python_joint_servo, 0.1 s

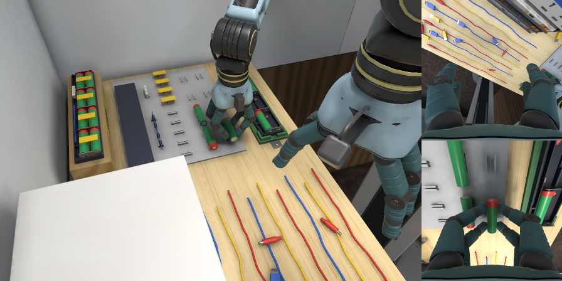R joints -26 53 -9 108 43 -69 -129, 291 -374 38, 0 0 -100, -86 50 0, 13, tips 19 -14 131, 19 16 131, -19 15 131, -19 -14 131. L joints 79 -2 -88 71 -101 89 -17, 457 -84 267, 0 0 -100, 0 -100 0, 112, tips 19 66 131, 19 -66 131, -19 -66 131, -19 66 131. Torso joints 862. Base. Camera 716 -43 561, -51 -46 -73, -68 73 0
right.servo_j([-0.450, 0.928, -0.159, 1.877, 0.754, -1.201, -2.249])
right.gripper.move(0.013)
right.move_thumb(0.019, -0.014, 0.131)
right.move_index(0.019, 0.016, 0.131)
right.move_middle(-0.019, 0.015, 0.131)
right.move_ring(-0.019, -0.014, 0.131)
left.servo_j([1.379, -0.031, -1.527, 1.240, -1.769, 1.555, -0.302])
left.gripper.move(0.112)
left.move_thumb(0.019, 0.066, 0.131)
left.move_index(0.019, -0.066, 0.131)
left.move_middle(-0.019, -0.066, 0.131)
left.move_ring(-0.019, 0.066, 0.131)
torso.move(0.862)
base.move(0.000, 0.000, 0.000)

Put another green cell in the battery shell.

right.servo_j([-0.752, 0.936, -0.031, 2.090, 0.593, -1.098, -2.115])
right.gripper.move(0.000)
right.move_thumb(0.019, -0.006, 0.127)
right.move_index(0.019, 0.004, 0.126)
right.move_middle(-0.019, 0.001, 0.126)
right.move_ring(-0.019, -0.001, 0.125)
left.servo_j([1.380, -0.028, -1.527, 1.249, -1.769, 1.556, -0.297])
